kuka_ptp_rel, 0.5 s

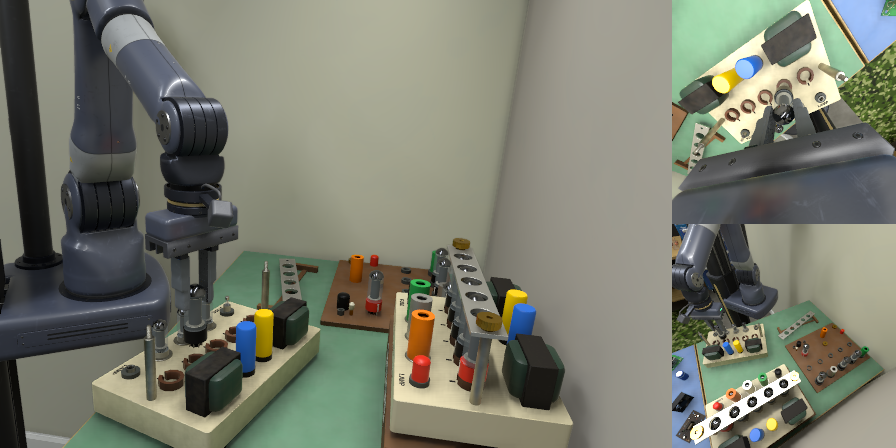R joints 75 19 97 0 63 -12, 155 -367 957, 0 0 -100, -90 -44 0, 27. Torso joints 449. Base. Camera 33 -991 1255, 44 85 -29, 89 -44 7

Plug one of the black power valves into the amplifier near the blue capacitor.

PTP_REL {A1 -0.08, A2 0.78, A3 0.52, A4 0.00, A5 -1.30, A6 0.08}
GRIP(1.4)
